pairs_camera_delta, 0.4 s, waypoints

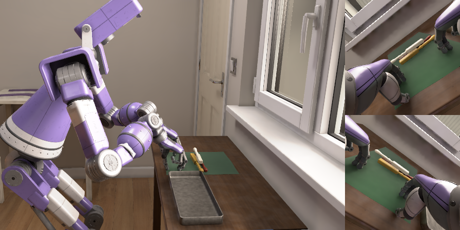R 3 216 1460, -3 97 25, 99 1 11, 34, tips 15 23 124, 24 72 125, 6 71 125, -10 40 66. L -15 174 1623, -3 97 25, -99 0 -11, 34, tips 15 -22 124, 24 -71 125, 6 -71 125, -10 -40 66. Base. Camera 584, 3 -97 -25

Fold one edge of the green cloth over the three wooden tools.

R: position x=+5 y=+4 z=+1 rotation rx=-0.1 ry=+0.0 rz=+0.0 grip=-22 thumb thumb_x=+0 thumb_y=+6 thumb_z=+0 index index_x=+0 index_y=-6 index_z=+0 middle middle_x=+0 middle_y=-8 middle_z=+0 ring ring_x=+0 ring_y=+0 ring_z=+0 | L: position x=+4 y=+3 z=+2 rotation rx=+0.1 ry=-0.1 rz=+0.2 grip=-20 thumb thumb_x=+0 thumb_y=-6 thumb_z=+1 index index_x=+0 index_y=+6 index_z=+0 middle middle_x=+0 middle_y=+7 middle_z=+0 ring ring_x=+0 ring_y=+0 ring_z=+0
